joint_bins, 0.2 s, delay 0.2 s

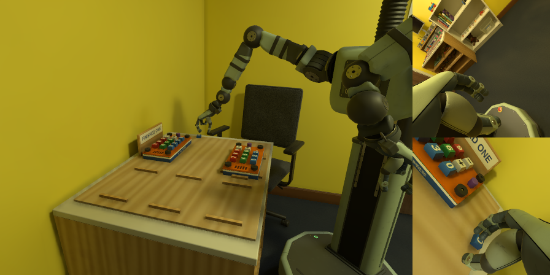R joints 133 44 -32 98 -3 15 -7, 397 -591 60, -2 0 -100, 70 -72 -1, 32, tips 12 16 105, 20 61 105, 5 61 105, -9 34 55. L joints 128 15 34 110 67 -48 129, 357 237 152, 1 0 -100, 86 -50 1, 35, tips 12 -15 104, 20 -63 105, 6 -63 105, -9 -34 56. Torso joints 713. Base. Camera 948 436 433, -45 -83 -33, -88 48 0

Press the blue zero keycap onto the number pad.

127 130 127 125 124 126 125 102 128 128 128 128 128 128 128 128 128 128 128 128 128 128 128 128 128 128 128 111 128 128 128 128 128 128 128 128 128 128 128 128 128 128 128 128
